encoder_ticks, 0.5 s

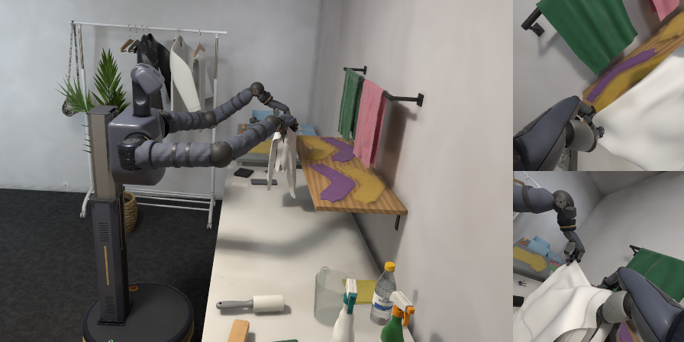R joints 96 12 -82 67 110 -26 -19, 661 126 530, 29 58 -76, 34 68 65, 1, tips 17 42 123, 20 59 125, 5 57 124, -13 54 122, -28 55 110. L joints 75 51 -37 84 56 -82 18, 662 358 503, 21 0 -98, -98 0 -21, 0, tips 16 -48 121, 22 -61 127, 5 -57 125, -13 -50 122, -28 -53 109. Torso joints 689. Base. Camera 495 -1775 1042, 2 94 -35, 100 0 6
3142,2189,1113,2815,3300,1756,1834,1,17,42,123,20,59,125,5,57,124,-13,54,122,-28,55,110,2898,2628,1630,2999,2689,1116,2251,0,16,-48,121,22,-61,127,5,-57,125,-13,-50,122,-28,-53,109,689,0,0,2048

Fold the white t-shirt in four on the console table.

3079,2230,1088,2898,3284,1813,1804,0,21,80,99,20,34,114,5,46,119,-12,48,119,-28,55,110,2768,2692,1648,3105,2687,1187,2307,0,21,-79,99,19,-31,112,5,-44,119,-13,-51,122,-28,-53,109,688,0,0,2048
